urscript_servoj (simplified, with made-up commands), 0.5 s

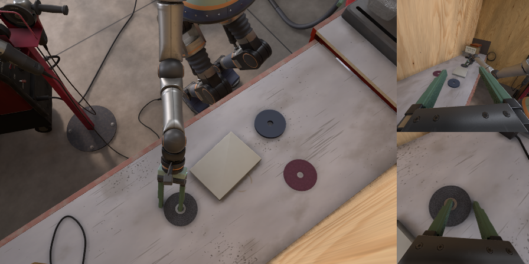R joints 29 31 30 67 -3 -70 -162, 482 -687 15, 36 -53 -77, -83 -56 -1, 51. L joints 32 31 -14 119 -81 60 -16, 426 41 303, 21 -97 -7, -93 -22 28, 80. Torso joints 246. Camera 748 -747 1095, -32 25 -91, 70 71 -6
right: servoj([0.5047, 0.5359, 0.5279, 1.1731, -0.0484, -1.2155, -2.8336])
right: rq_move(92)
left: servoj([0.5580, 0.5479, -0.2520, 2.0717, -1.4077, 1.0519, -0.2758])
left: rq_move(0)
set_torso([0.246])

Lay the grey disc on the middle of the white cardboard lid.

right: servoj([0.4940, 0.5505, 0.5073, 1.1711, -0.0285, -1.2133, -2.8148])
right: rq_move(150)
